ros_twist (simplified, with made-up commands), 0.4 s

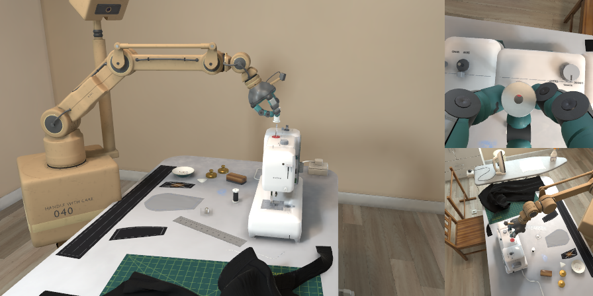R 530 673 392, 34 45 -83, 44 -85 -28, 13, tips 0 -21 119, 18 10 121, -8 5 115. Camera 1688 -200 732, -83 47 -32, 49 87 -1

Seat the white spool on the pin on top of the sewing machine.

twist: {linear: {x: -0.001, y: -0.001, z: -0.031}, angular: {x: 0.00, y: 0.00, z: 0.00}}
gripper: {position: 0.000}
thumb: {thumb_x: 0.000, thumb_y: 0.000, thumb_z: 0.000}
index: {index_x: 0.000, index_y: 0.000, index_z: 0.000}
middle: {middle_x: 0.000, middle_y: 0.000, middle_z: 0.000}
